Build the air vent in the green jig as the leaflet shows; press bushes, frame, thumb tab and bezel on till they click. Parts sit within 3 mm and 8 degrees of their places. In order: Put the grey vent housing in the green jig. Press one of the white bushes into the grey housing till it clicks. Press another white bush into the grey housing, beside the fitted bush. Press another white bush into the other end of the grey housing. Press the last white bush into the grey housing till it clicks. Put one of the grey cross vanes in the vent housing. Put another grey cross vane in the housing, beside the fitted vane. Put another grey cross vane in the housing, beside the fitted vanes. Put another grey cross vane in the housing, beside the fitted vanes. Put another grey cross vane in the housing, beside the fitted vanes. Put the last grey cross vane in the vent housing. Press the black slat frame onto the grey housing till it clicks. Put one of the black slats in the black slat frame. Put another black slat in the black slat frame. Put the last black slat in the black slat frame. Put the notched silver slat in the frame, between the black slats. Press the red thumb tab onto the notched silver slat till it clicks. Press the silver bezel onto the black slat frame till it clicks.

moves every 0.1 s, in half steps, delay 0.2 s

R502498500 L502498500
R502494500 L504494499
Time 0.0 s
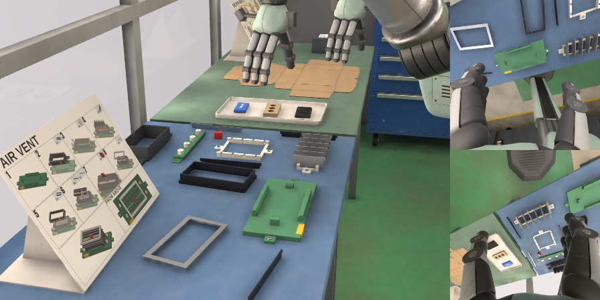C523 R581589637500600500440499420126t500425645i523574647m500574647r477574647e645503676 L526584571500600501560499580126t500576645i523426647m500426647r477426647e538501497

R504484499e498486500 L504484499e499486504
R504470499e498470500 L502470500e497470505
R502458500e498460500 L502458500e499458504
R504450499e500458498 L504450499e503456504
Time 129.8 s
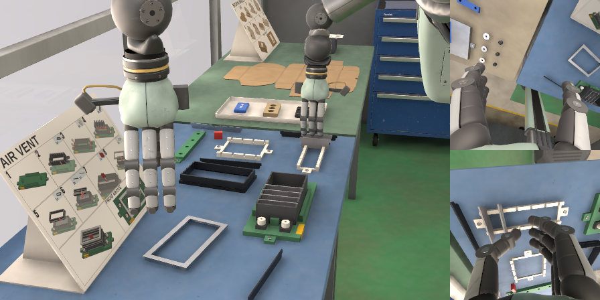C523 R561648644496599486472485405013t500484645i523514647m500514647r477514647e624534643 L474586436500600500494500600126t500576645i523426647m500426647r477426647e527486391

R511506522
R506504509
R502500502
hold
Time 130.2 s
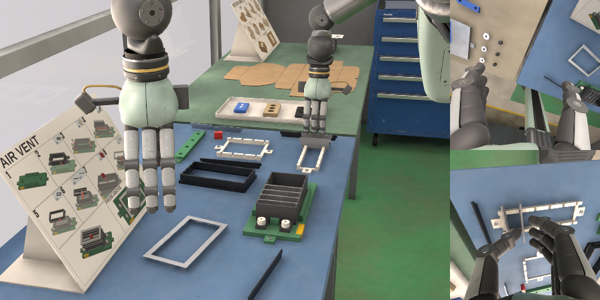C523 R565650654496599486472485405013t500484645i523514647m500514647r477514647e624534643 L473586436500600500494500600126t500576645i523426647m500426647r477426647e527486391

hold
hold
hold
R499498496
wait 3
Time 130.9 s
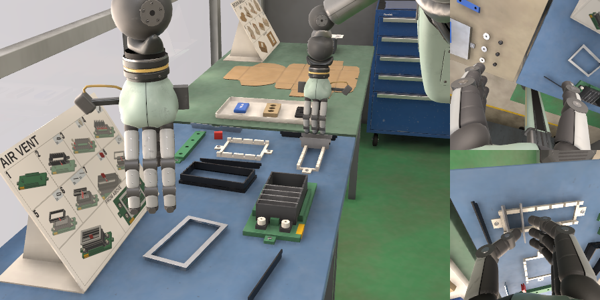C523 R564650653496599486472486405013t500484645i523514647m500514647r477514647e624534643 L474586436500600500494500600126t500576645i523426647m500426647r477426647e527486391

R502506498
R504516497500498500500e486498501
R504522497e478502503
R500522498e482504500
R502520498e487506499
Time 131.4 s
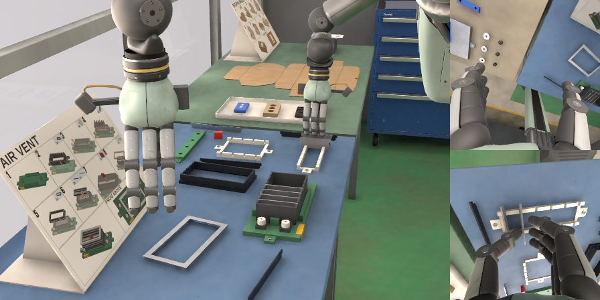C523 R565652653496599486473486405013t500484645i523514647m500514647r477514647e623534643 L474586436500600500494500600126t500576645i523426647m500426647r477426647e527486391

R502514498e486504501
R502506498
hold
hold
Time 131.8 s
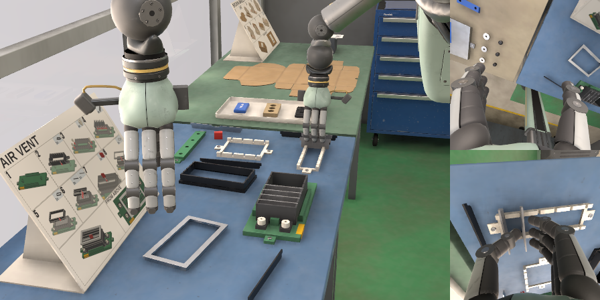C523 R564657653497599486473486405013t500484645i523514647m500514647r477514647e620535644 L473586436500600500494500600126t500576645i523426647m500426647r477426647e527486391

hold
Rt500504500i500496500m500497500r500497500
Rt500505500i500494500m500495500r500495500
Rt500505500i500494500r500495500
Rt500505500i500494500m500495500r500495500
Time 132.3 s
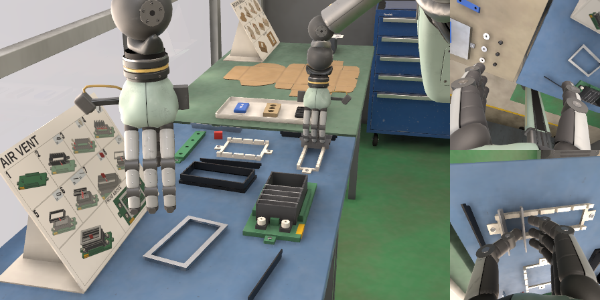C523 R564657653496599486473486405010t500486645i523513647m500513647r477513647e620535644 L474586436500600500494500600126t500576645i523426647m500426647r477426647e527486391

Rt500505500i500494500m500495500r500495500
Rt500505500m500495500r500495500
Rt500502498i500498498m500499499r500499499
Rt500506497i500497498m500499499r500498499
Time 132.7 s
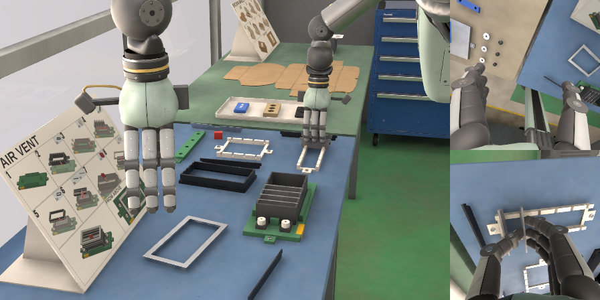C523 R564657653496599486473486405000t500490646i523507648m500508647r477508647e620535644 L474586436500600500494500600126t500576645i523426647m500426647r477426647e527486391

Rt500509495i500496497m500497498r500497498
Rr500496498
Rt500509496i500495498m500496498r500495498
hold
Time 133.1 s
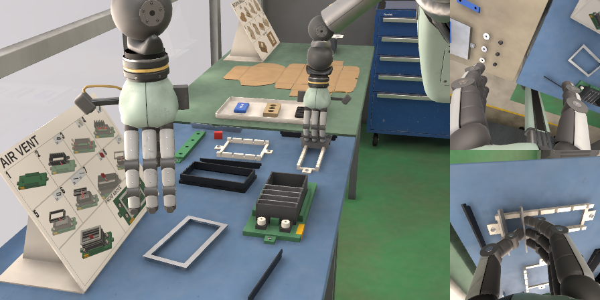C523 R564657653496599486473486405000t500490645i523507647m500507646r477508647e620535644 L473586436500600500494500600126t500576645i523426647m500426647r477426647e527486391

R502490498
R502476500
R498466490
R492464471
R484464450
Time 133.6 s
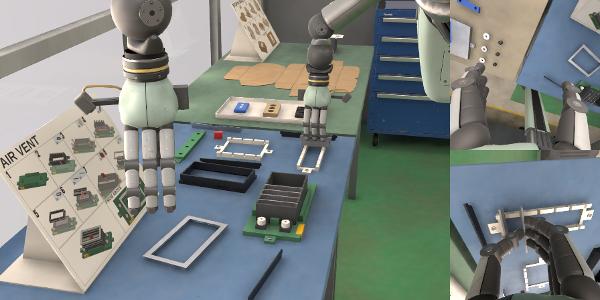C523 R564655653496599486473486405000t500491645i523507647m500507646r477507647e621534644 L473586436500600500494500600126t500576645i523426647m500426647r477426647e527486391

R474466426
R471472410
R468476405
R468480405
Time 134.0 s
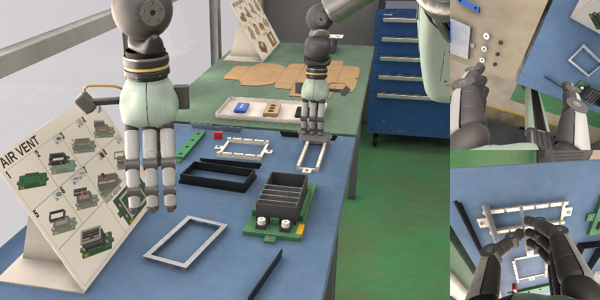C523 R560648643496599486473486405000t500491645i523507647m500507646r477507647e623533643 L474586436500600500494500600126t500576645i523426647m500426647r477426647e527486391

R467482403
R469484402e447496501
R469484402e438494499
R467486403
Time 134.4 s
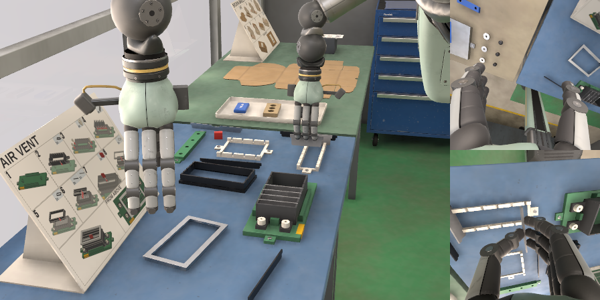C523 R552644622496599486473486405000t500491645i523507647m500507646r477507647e617533644 L473586436500600500494500600126t500576645i523426647m500426647r477426647e527486391

R469490402
R470492404
R468492405
R468494405e411504476
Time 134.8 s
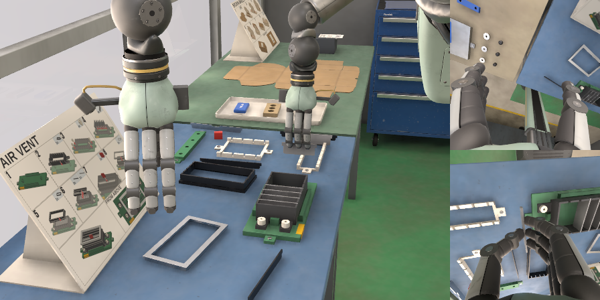C523 R545641601496599486473486405000t500491645i523507647m500507646r477507647e603533643 L473586436500600500494500600126t500576645i523426647m500426647r477426647e527486391

R471498412e414504471
R476500423e424506469
R481506441
R487510458
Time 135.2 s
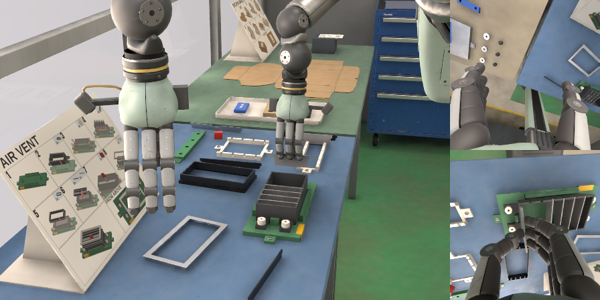C523 R537640580496599486473486405000t500491645i523507647m500507646r477507647e584534638 L473586436500600500494500600126t500576645i523426647m500426647r477426647e527486391

R496518482
R501516496
hold
R502500502
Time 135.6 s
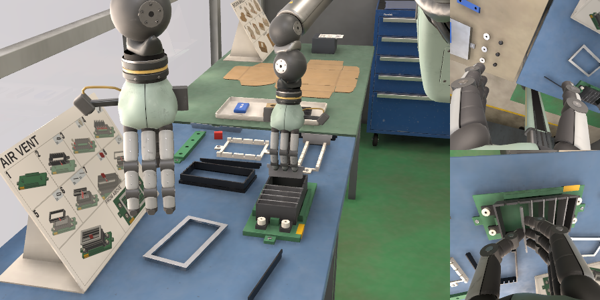C523 R533643571496599486473486405000t500491645i523507647m500507646r477507647e575537634 L473586435500600500494500600126t500576645i523426647m500426647r477426647e527486391

hold
hold
hold
hold
R502500502
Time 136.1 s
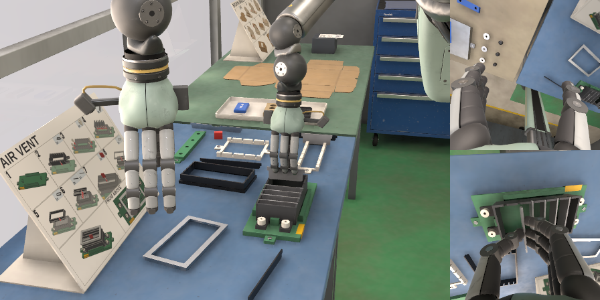C523 R533644571496599486473486405000t500491645i523507647m500507646r477507647e575537633 L473586435500600500494500600126t500576645i523426647m500426647r477426647e527486391

hold
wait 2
R504498501500502502500
R504502501
R504512501500502500500
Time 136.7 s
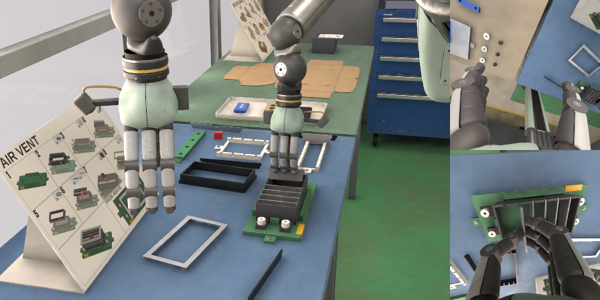C523 R533644571496599486473486405000t500491645i523507647m500507646r477507647e575537633 L473586436500600500494500600126t500576645i523426647m500426647r477426647e527486391

R502520502
R502520502
R502518500
R502514500
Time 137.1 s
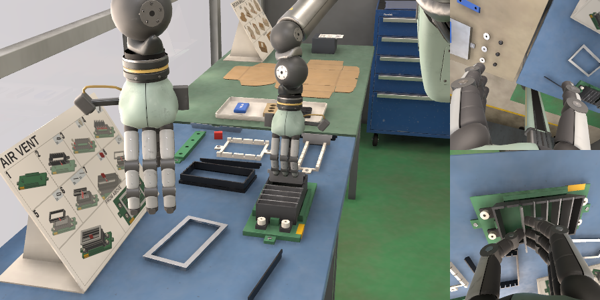C523 R534647571496599486471486405000t500491645i523507647m500507646r477507647e575539633 L473586435500600500494500600126t500576645i523426647m500426647r477426647e527486391

R502510500
R502508500m500497499r500494497
R502508500
R502510502
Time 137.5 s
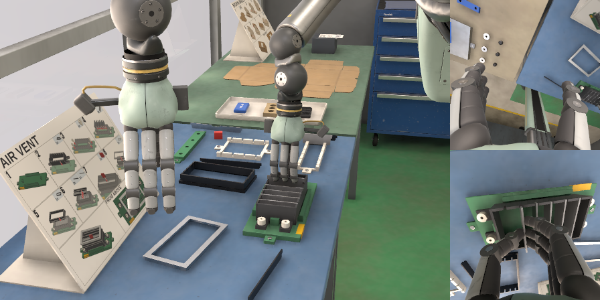C523 R534650571496599486472486405000t500491645i523507647m500507646r477507647e575541633 L473586436500600500494500600126t500576645i523426647m500426647r477426647e527486391

R502512502
hold
R502502500
hold
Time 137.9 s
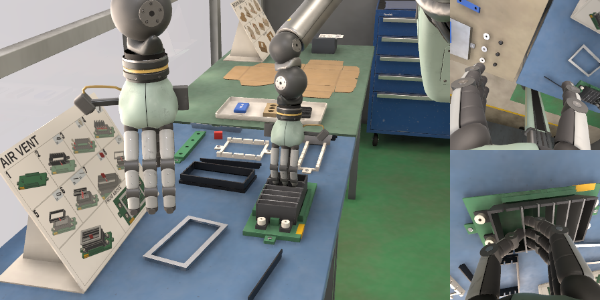C523 R534653571496599486472486405000t500491645i523507647m500507646r477507646e575542632 L473586436500600500494500600126t500576645i523426647m500426647r477426647e527486391

hold
R502496500t500506498i500496499m500498500r500496499
Rt500502500i500499500m500499500r500499500
Rt500499500i500501500m500501500r500501500
hold
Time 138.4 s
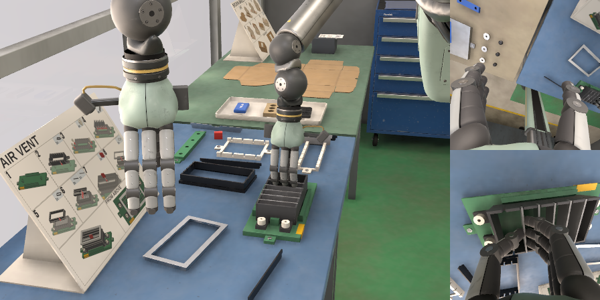C523 R534653571496599486472486405000t500491645i523507647m500507646r477507646e575543632 L473586436500600500494500600126t500576645i523426647m500426647r477426647e527486391

Rt500499499r500501499
R502496502i500501500m500501500
R502486502t500497500i500503500m500503500r500503500
R505476503t500495500i500507500m500505500r500505501
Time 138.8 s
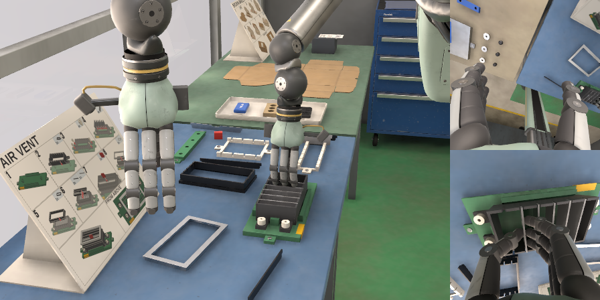C523 R534653571496599486472486405002t500489645i523508647m500508647r477509646e575542632 L473586436500600500494500600126t500576645i523426647m500426647r477426647e527486391

R508472517m500505500
R513472534i500504500r500503500
R522476559e550476526
R531482579r500501500e568474531
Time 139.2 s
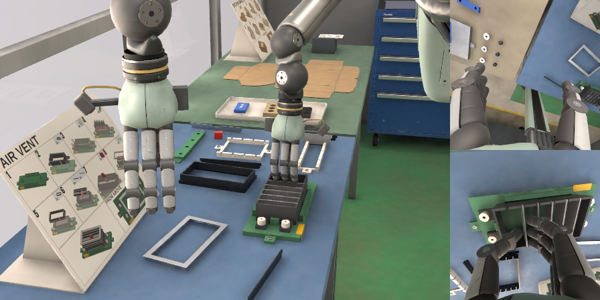C523 R534649573496599486472486405010t500485645i523513647m500512647r477513647e577540634 L473586435500600500494500600126t500576645i523426647m500426647r477426647e527486391

R534490587
R534492593
R534496593
R533500591
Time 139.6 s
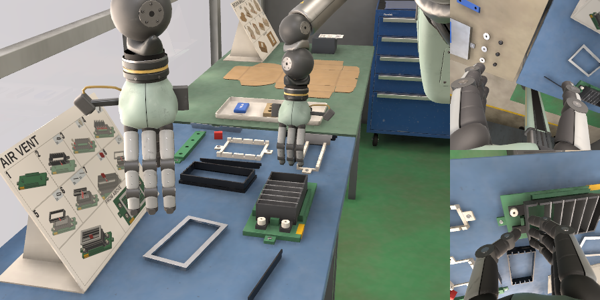C523 R540645588495599486472485405013t500484645i523515647m500514647r477514647e592535640 L473586436500600500494500600126t500576645i523426647m500426647r477426647e527487391

R534502593
R533502589
R533502591
R534504593
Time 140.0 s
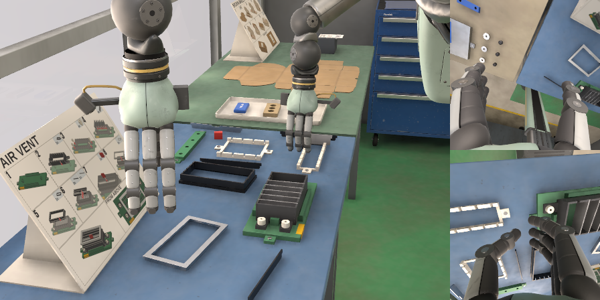C523 R548644609496599486472485405013t500484645i523515647m500514647r477514647e609534644 L474586436500600500494500600126t500576645i523426647m500426647r477426647e527486391

R531506590
R531506590
R533506591502498500500
R533508589
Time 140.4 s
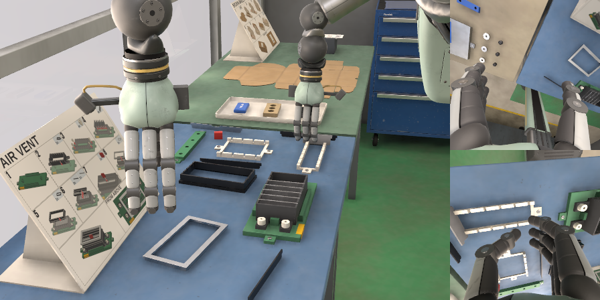C523 R555646629496599486472485405013t500484645i523515647m500514647r477514647e620533644 L474586436500600500494500600126t500576645i523426647m500426647r477426647e527486391

R530510584
R528510576e498496500
R523508561e492496502
R516506548
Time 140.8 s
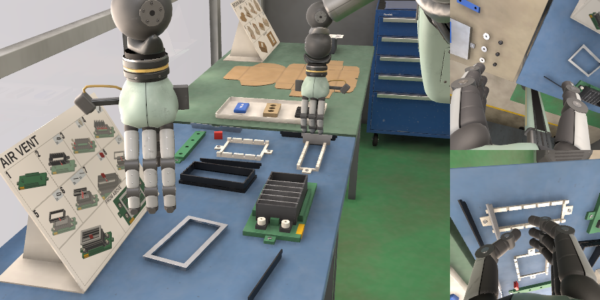C523 R562648649496599486472485405013t500484645i523515647m500514647r477514647e625534643 L474586436500600500494500600126t500576645i523426647m500426647r477426647e527486391

R513508532
R508506519
R506504509
hold
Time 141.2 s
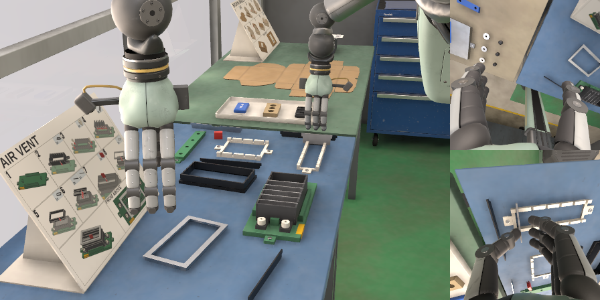C523 R566650660496599486473486405013t500484645i523515647m500514647r477514647e623533643 L474586436500600500494500600126t500576645i523426647m500426647r477426647e527487391

hold
hold
hold
hold
R502496498
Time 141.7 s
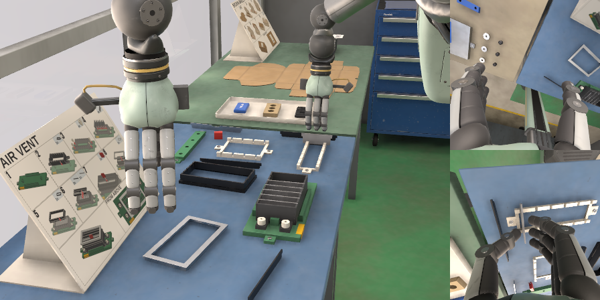C523 R567650662496599487472486405013t500484645i523515647m500514647r477514647e623534643 L474586436500600500494500600126t500576645i523426647m500426647r477426647e527486391

R501496496
hold
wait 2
R500508498
R498518498
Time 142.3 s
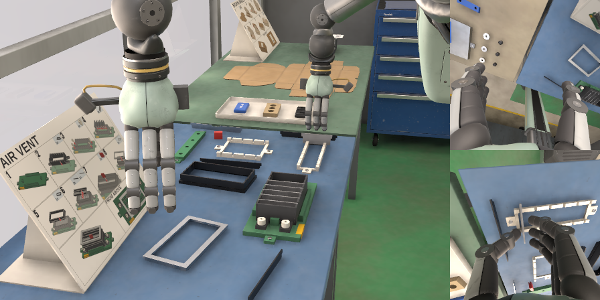C523 R567650661496599487472486405013t500484645i523515647m500514647r477514647e623534643 L474586436500600500494500600126t500576645i523426647m500426647r477426647e527486391

R500522500498500500500
R502524500
R502520498
R502514498
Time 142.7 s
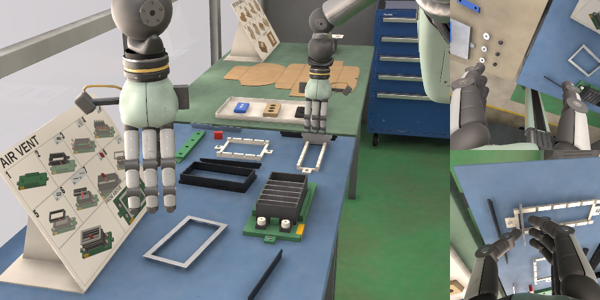C523 R566654662496599486473485405013t500484645i523515647m500514647r477514647e621535644 L474586436500600500494500600126t500576645i523426647m500426647r477426647e527486391

R502506498
hold
hold
Rt500501500i500497499m500498500r500498500
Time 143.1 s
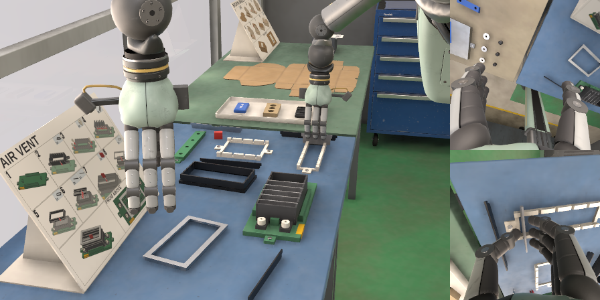C523 R566657662496599486473485405013t500484645i523515647m500514647r477514647e619536644 L474586436500600500494500600126t500576645i523426647m500426647r477426647e527486391

Rt500505500i500494499m500495500r500495500
Ri500494500m500495500r500495500
Rt500505500i500495500m500495500r500495500
Rt500505500i500495500m500495500r500495500
Rt500505500i500495500m500495500r500495500
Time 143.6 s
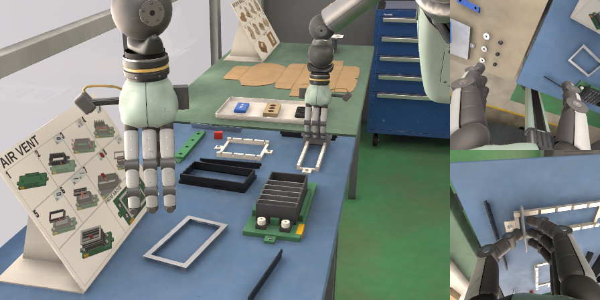C523 R566657662496599486473485405006t500487645i523510647m500511647r477511647e619536644 L474586436500600500494500600126t500576645i523426647m500426647r477426647e527487391

Rt500501500i500499500m500499500r500499500
Rt500503498i500499499m500499499r500498499
Rt500507496i500497498m500497498r500497498
Rt500508496i500496498m500496498r500496498
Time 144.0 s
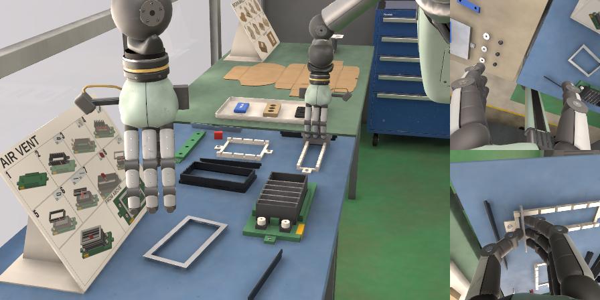C523 R566657662496599486473485405000t500489646i523507647m500507647r477507647e619536644 L474586436500600500494500600126t500576645i523426647m500426647r477426647e527486391

hold
Rt500508497i500495498m500496498r500496498
R502494498
R502482498
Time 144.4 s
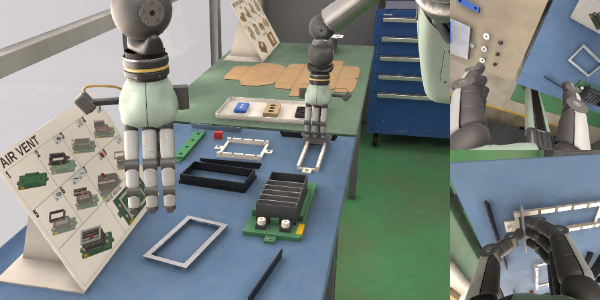C523 R566657662496599486473485405000t500490644i523507647m500507647r477507647e619536644 L474586436500600500494500600126t500576645i523426647m500426647r477426647e527486391

R501470496
R496464480
R488464460
R478466435
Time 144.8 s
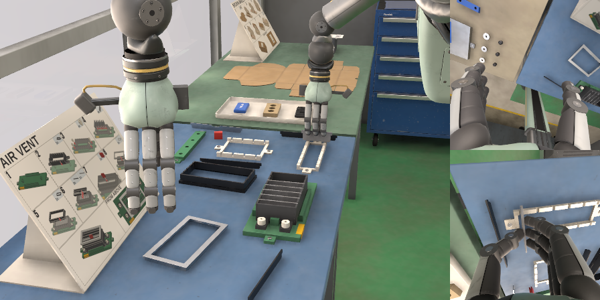C523 R566654661496599486472485405000t500490645i523507647m500507646r477507646e621535644 L473586436500600500494500600126t500576645i523426647m500426647r477426647e527486391

R472468414
R468472405
R467478403
R467482401500498500500e472496502
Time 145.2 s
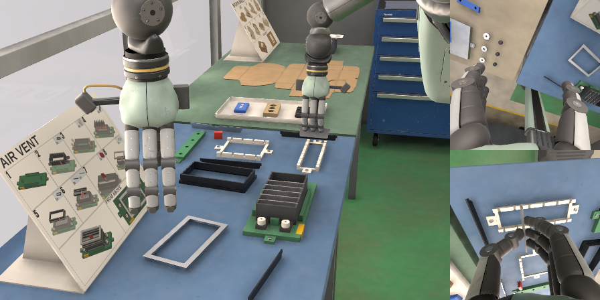C523 R561647648496599486472485405000t500490645i523507647m500507646r477507646e624533643 L474586436500600500494500600126t500576645i523426647m500426647r477426647e527486391

R467482401e460496502
R467484401500500500500e453496502
R469488402e445500499
R469488402e436500497
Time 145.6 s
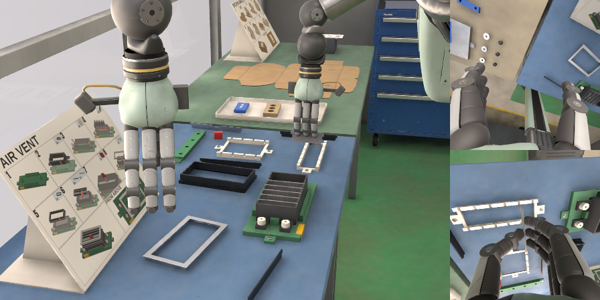C523 R554644630496599486473486405000t500490645i523507647m500507646r477507646e619532644 L473586436500600500494500600126t500576645i523426647m500426647r477426647e527486391

R469490400e429498494
R467492401
R470494404
R471496408
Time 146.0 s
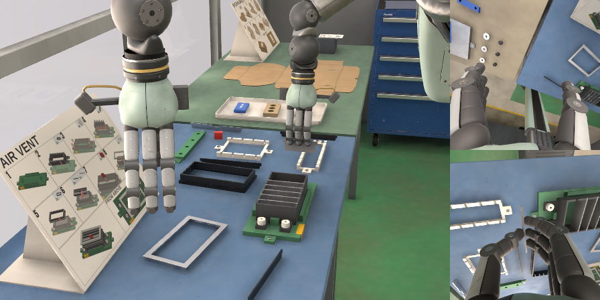C523 R545641605496599486473486405000t500490645i523507647m500507646r477507646e606532643 L473586436500600500494500600126t500576645i523426647m500426647r477426647e527486391

R472498414
R477502429
R484508444e445506479
R493514469
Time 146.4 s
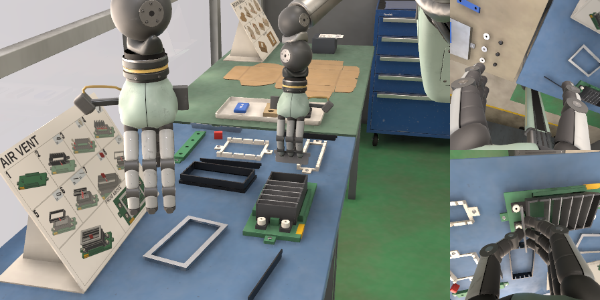C523 R538640585496599487473486405000t500490645i523507647m500507646r477507646e589534639 L473586436500600500494500600126t500576645i523426647m500426647r477426647e527486391

R498518490
R502514500
hold
hold
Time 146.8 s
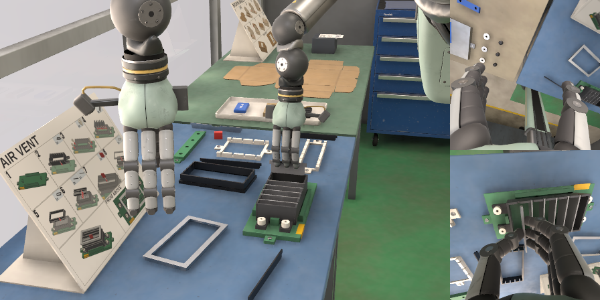C523 R535644577496599486473486405000t500490645i523507647m500507646r477507646e580536636 L473586435500600500494500600126t500576645i523426647m500426647r477426647e527486391

hold
hold
hold
hold
R502498502
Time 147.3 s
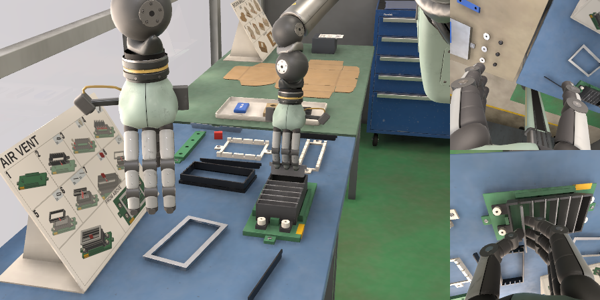C523 R535644577496599486473486405000t500490645i523507647m500507646r477507646e580536636 L473586435500600500494500600126t500576645i523426647m500426647r477426647e527486391

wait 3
R502500502
R504502501
R504512501
R502520500
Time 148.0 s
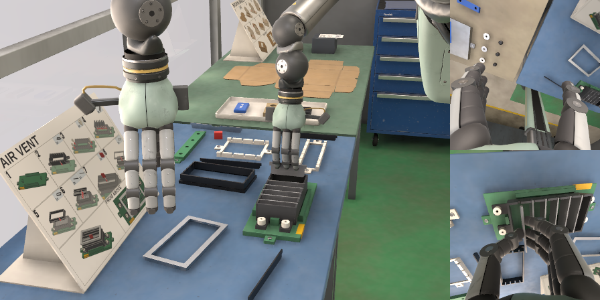C523 R535644577496599486473486405000t500490645i523507647m500507646r477507646e581536636 L473586436500600500494500600126t500576645i523426647m500426647r477426647e527486391

R502522500
R502520500
R502514500
R502510500
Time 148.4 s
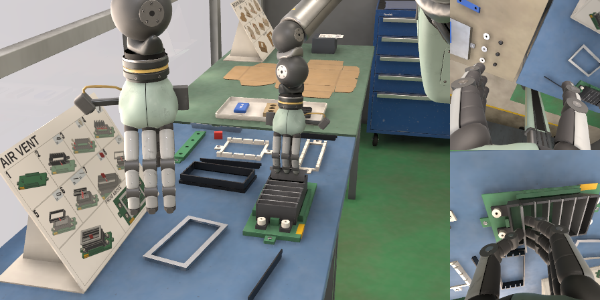C523 R535648578496599486473486405000t500490645i523507647m500507646r477507646e580538636 L473586436500600500494500600126t500576645i523426647m500426647r477426647e527486391

R502508500
R502508500
R502506500
R502506500
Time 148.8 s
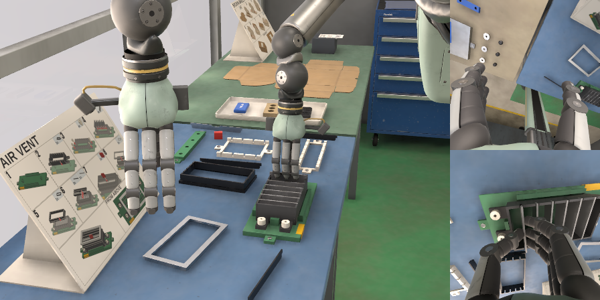C523 R535651578496599486473486405000t500490645i523507647m500507646r477507646e580540635 L473586436500600500494500600126t500576645i523426647m500426647r477426647e527486391

hold
hold
hold
hold
